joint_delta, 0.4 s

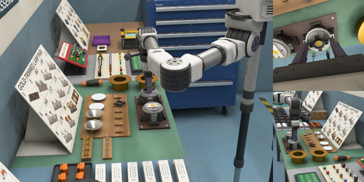R joints -41 86 89 131 92 93 92, 567 -152 85, -1 -1 -100, -5 -100 1, 61. Torso joints 594. Base. Camera 766 1242 741, -10 -90 -43, -99 12 -2

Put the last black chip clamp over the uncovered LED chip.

R518504490390497501552505 T499 B500500500
